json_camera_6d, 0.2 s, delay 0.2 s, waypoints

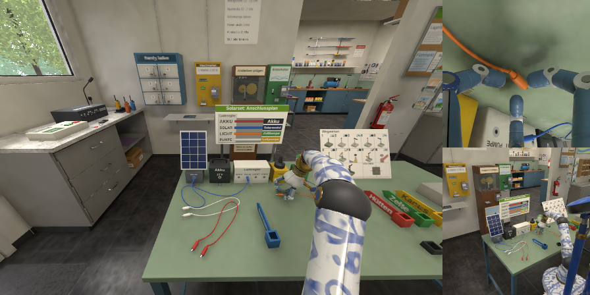R 317 235 758, -24 80 56, -89 5 -45, 29, tips 0 -23 132, 19 11 132, -20 12 133. Base. Camera 1328, 0 -90 -45
{"arm": {"position": [0.317, 0.235, 0.758], "rotation": [0.386, 0.603, -0.698, -0.891, 0.050, -0.450], "gripper": 0.029, "thumb": [0.000, -0.023, 0.132], "index": [0.019, 0.011, 0.132], "middle": [-0.020, 0.012, 0.133]}, "base": [0.000, 0.000, 0.000]}

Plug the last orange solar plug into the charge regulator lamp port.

{"arm": {"position": [0.311, 0.246, 0.768], "rotation": [0.391, 0.602, -0.696, -0.889, 0.052, -0.454], "gripper": 0.024, "thumb": [0.000, -0.020, 0.132], "index": [0.016, 0.010, 0.132], "middle": [-0.016, 0.009, 0.132]}, "base": [0.000, 0.000, -0.001]}
